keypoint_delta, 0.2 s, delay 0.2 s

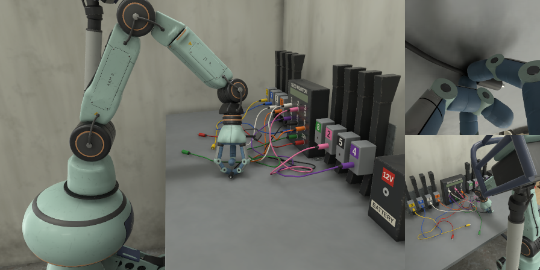R 65 444 880, -6 94 -34, -16 -35 -92, 13, tips 0 28 102, 8 -1 135, -8 -1 134. Base. Camera 447, -2 33 94, 100 6 0

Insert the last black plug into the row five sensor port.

R499481500503501503504498495t500500500i484498490m516498490
